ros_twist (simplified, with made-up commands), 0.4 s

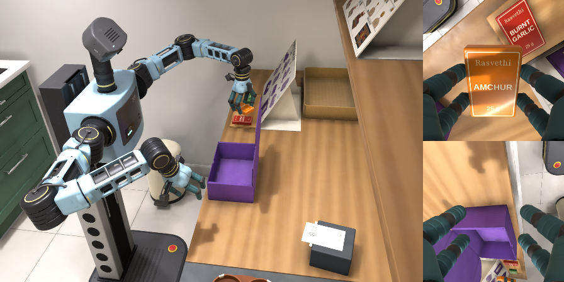R 393 -261 1027, 25 38 -89, -96 24 -16, 56, tips 18 -36 131, 19 36 131, -19 37 131, -19 -36 131. L 483 313 992, 0 0 -100, 58 81 0, 51, tips 19 33 131, 19 -34 131, -19 -34 131, -19 33 131. Base. Camera 673 -1121 1838, -19 80 -58, 98 19 -6

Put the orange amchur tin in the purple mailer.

right_twist: {linear: {x: 0.000, y: -0.001, z: 0.000}, angular: {x: 0.00, y: 0.00, z: 0.00}}
right_gripper: {position: 0.057}
right_thumb: {thumb_x: 0.000, thumb_y: 0.000, thumb_z: 0.000}
right_index: {index_x: 0.000, index_y: 0.000, index_z: 0.000}
right_middle: {middle_x: 0.000, middle_y: 0.000, middle_z: 0.000}
right_ring: {ring_x: 0.000, ring_y: 0.000, ring_z: 0.000}
left_twist: {linear: {x: 0.006, y: -0.146, z: 0.002}, angular: {x: 0.01, y: 0.01, z: 0.68}}
left_gripper: {position: 0.036}
left_thumb: {thumb_x: 0.000, thumb_y: 0.000, thumb_z: 0.000}
left_index: {index_x: 0.000, index_y: 0.000, index_z: 0.000}
left_middle: {middle_x: 0.000, middle_y: 0.000, middle_z: 0.000}
left_ring: {ring_x: 0.000, ring_y: 0.000, ring_z: 0.000}
cmd_vel: {linear: {x: 0.000, y: 0.000}, angular: {z: 0.000}}
